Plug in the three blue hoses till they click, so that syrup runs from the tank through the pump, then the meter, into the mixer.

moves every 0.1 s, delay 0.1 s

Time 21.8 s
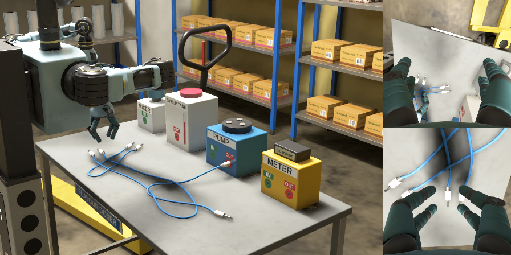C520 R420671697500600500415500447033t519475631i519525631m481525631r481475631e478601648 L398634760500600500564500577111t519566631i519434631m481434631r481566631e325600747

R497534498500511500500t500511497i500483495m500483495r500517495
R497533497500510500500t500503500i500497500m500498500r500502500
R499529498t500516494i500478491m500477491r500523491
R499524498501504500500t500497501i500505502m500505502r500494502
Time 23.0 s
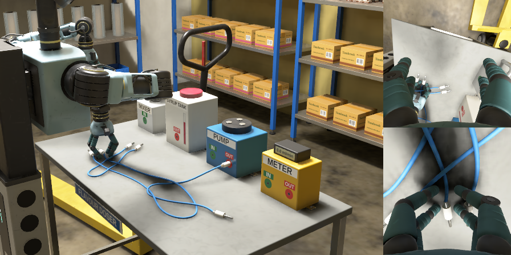C520 R419687696500600500408500460021t519481631i519518631m481518631r481481631e475610648 L398634760500600500564500577111t519566631i519434631m481434631r481566631e325600747

Rt500504500i500496500m500496500r500504500
Rt500504500m500496500r500504500
Rt500504500i500496500m500496500r500504500
Rt500504500i500496500m500501500r500499500
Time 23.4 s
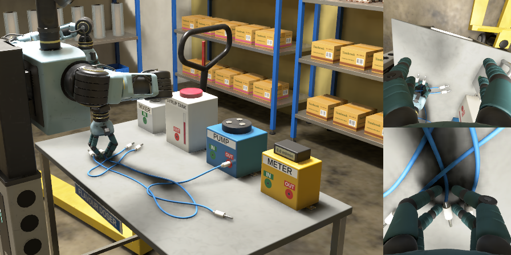C520 R419687697500600500408500460012t519486631i519514631m481515631r481484631e475610649 L398634760500600500564500577111t519566631i519434631m481434631r481566631e325600747

Rt500504500i500496500
Rt500504500i500496500
Rt500504500
Rt500504500i500496500
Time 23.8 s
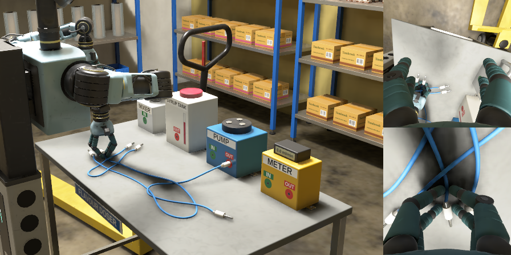C520 R419687697500600500408500460004t518490631i519510630m481515631r481484631e475610649 L398634760500600500564500577111t519566631i519434631m481434631r481566631e325600747

Rt500504500
Rt500504500i500496500
Rt500499500i500495500
Rt500508496i500488495m500489496r500512496
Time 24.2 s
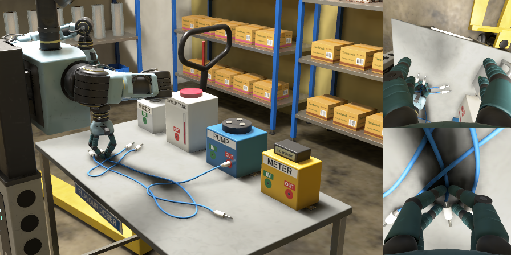C520 R419687697500600500408500460002t518491631i519510631m481516631r481484631e475610649 L398634760500600500564500577111t519566631i519434631m481434631r481566631e325600747

R500503498t500524486i500466477m500466480r500535480
Rt500536472i500454453m500453458r500548458
Rt500539467i500452445m500452451r500549450
Rr500548451
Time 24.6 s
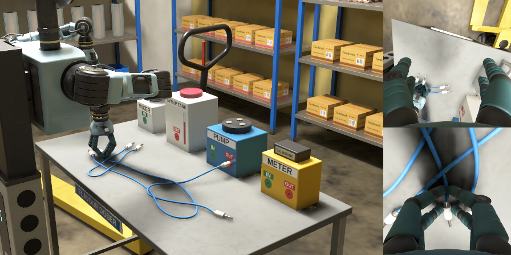C520 R419687697500600500408500460000t519492631i519508631m481512630r481487630e475610649 L398634760500600500564500577111t519566631i519434631m481434631r481566631e325600747

R501497499
R502492500500501500500
R507484503500505500500
R513479507500511500500
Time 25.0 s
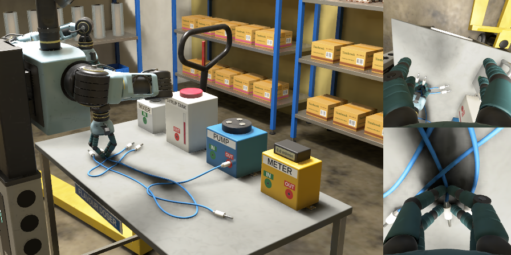C520 R419686697500600500408500460000t519492631i519508631m481512630r481488630e475609648 L398634760500600500564500577111t519566631i519434631m481434631r481566631e325600747

R525479515500520500500
R535483521500528500500e508493494
R543487525500534500500e507493495
R549490525500537500500
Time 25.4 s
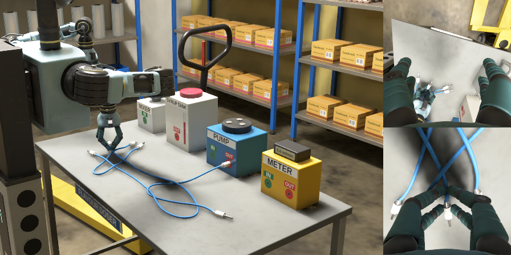C520 R427680702500600500402500480000t519492631i519508631m481512630r481488630e477607647 L398634760500600500564500577111t519566631i519434631m481434631r481566631e325600747

R554491520500538500500
R557490513501538499500
R558489503501536499500
R558489492501533499500
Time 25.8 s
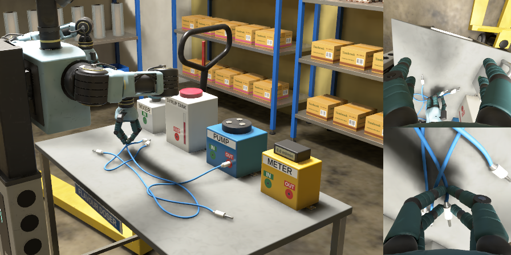C520 R441678708499600500401499515000t519492631i519508631m481512630r481488630e481606644 L398634760500600500564500577111t519566631i519434631m481434631r481566631e325599747

R554488477500527500500
R550487463500521500500e532488458
R546485451500515500500t500538468e533486450
R543484443500511499500e532484442
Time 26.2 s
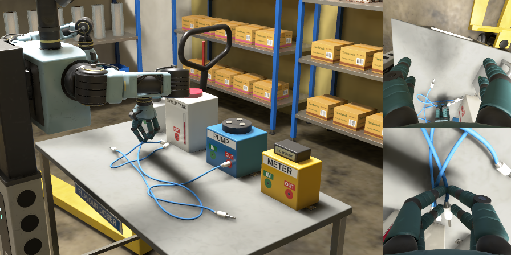C520 R460674702500600500412499548000t519492631i519508631m481512630r481488630e489604635 L398634760500600500564500577111t519566631i519434631m481434631r481566631e325599747

R541484438500509500500e528486437
R541484436500508500500e523488433
R540484436499507500500e518488430
R540484436499507500500e512488429
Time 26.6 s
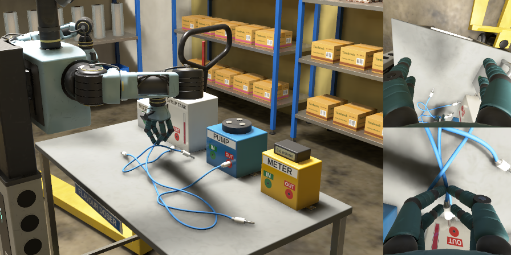C520 R472670687500600501417499556000t519492631i519508631m481512630r481488630e499599616 L398634760500600500564500577111t519566631i519434631m481434631r481566631e325599747

R540485436499507500500e506488430
R540487436499507500500 L499499499
R541490435499507500500
R541493435499507500500
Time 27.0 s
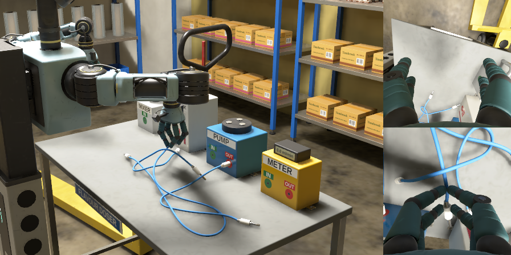C520 R487665666500600502422499563000t519492631i519508631m481512630r481488630e503596594 L398634760500600500564500577111t519566631i519434631m481434631r481566631e325600747

R541496434499507499500
R541498435499507499500
R542499435499507499500
R541500435500507500500
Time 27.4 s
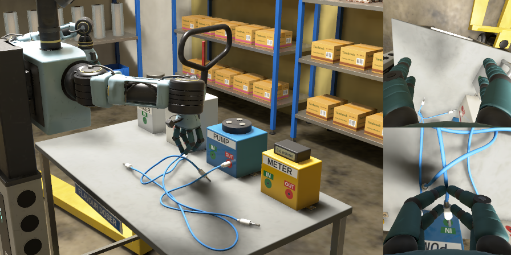C520 R500664646501600502428499569000t519492631i519508631m481512630r481488630e498595572 L398634760500600500564500577111t519566631i519434631m481434631r481566631e325600747

R542500435500507500500
R541500435500507500500
R541500435499507499500
R541501435499508499500
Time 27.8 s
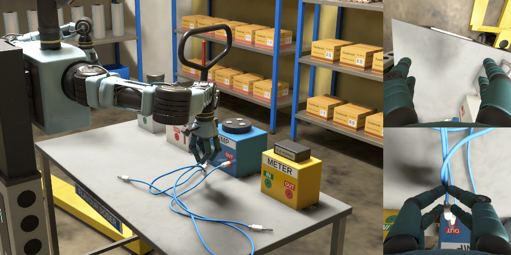C520 R514664627500600502433499574000t518492631i519508631m481512630r481488630e490596556 L398634760500600500564500577111t519566631i519434631m481434631r481566631e325600747

R540502434499508499500
R539503434499508499500
R538505433499507499500
R537506433499507499500
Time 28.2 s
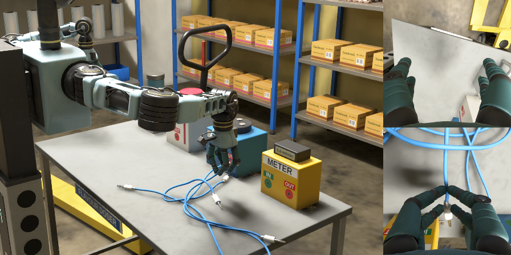C520 R527664607501600502440499580000t518492630i519508631m481512630r481488630e482596546 L398634760500600500564500577111t519566631i519434631m481434631r481566631e325600747

R537507434500507499500
R536507435500507499500
R535510444500507499500
R532515456499506499500
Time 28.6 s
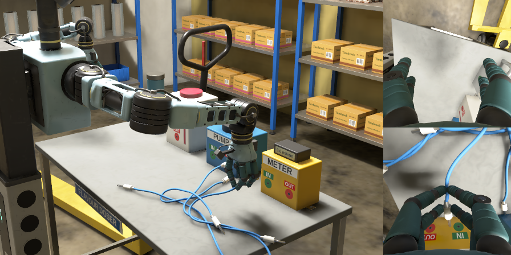C520 R538666590501600502445499583000t518492630i519508631m481512630r481488630e477596542 L398634760500600500564500577111t519566631i519434631m481434631r481566631e325600747

R529521474
R525525491
R519524501e519502516
R513519505e515501514
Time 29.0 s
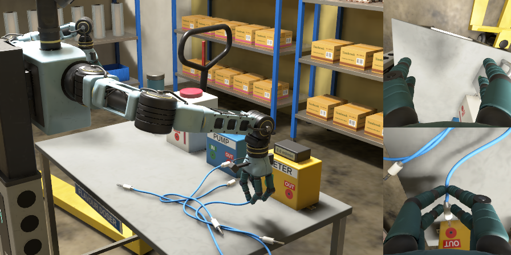C520 R548672579501600502449499586000t518492630i519508631m481512630r481488630e480597545 L398634760500600500564500577111t519566631i519434631m481434631r481566631e325600747

R507512505e511499509
hold
hold
hold
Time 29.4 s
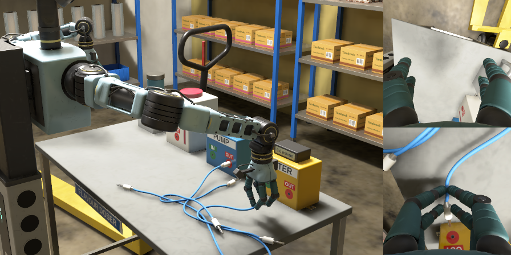C520 R551677581502600502450500586000t518492630i519508631m481512630r481488630e484597549 L398634760500600500564500577111t519566631i519434631m481434631r481566631e325599747

hold
hold
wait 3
R498499501
hold
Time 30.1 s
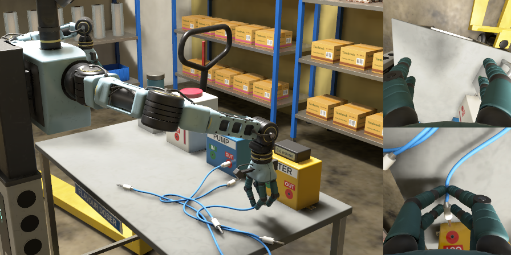C520 R551677581502600501449500586000t518492630i519508631m481512630r481488630e484597549 L398634760500600500564500577111t519566631i519434631m481434631r481566631e325599747

hold
hold
hold
R502499502
R505500504
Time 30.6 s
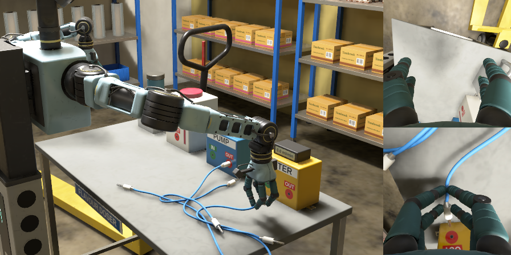C520 R551677581502600501449500586000t518492630i519507631m481512630r481488630e484597549 L398634760500600500564500577111t519566631i519434631m481434631r481566631e325599747

R511501508500500499500
R516502512501501499500
R519502514501501498500i500453446
R519501514
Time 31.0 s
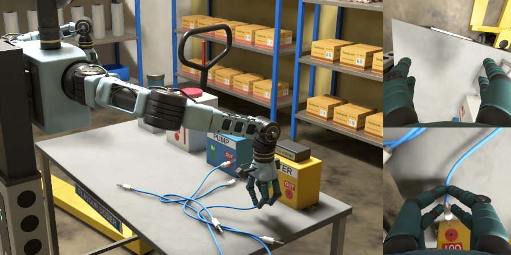C520 R553678583502600502450500586000t518492630i519507631m481512630r481488630e487598551 L398634760500600500564500577111t519566631i519434631m481434631r481566631e325599747

R518500513
R516499512
R516499511
R515499511
